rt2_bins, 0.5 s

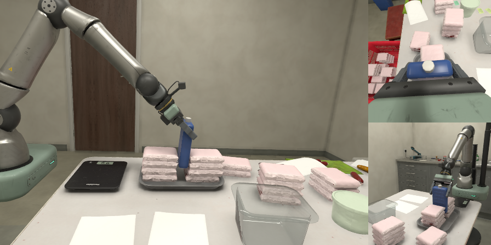R 668 7 180, 71 1 -70, 1 -100 -1, 92. Camera 551 -794 392, 11 97 -22, 99 -10 6

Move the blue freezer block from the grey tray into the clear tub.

0 136 118 192 127 128 128 66
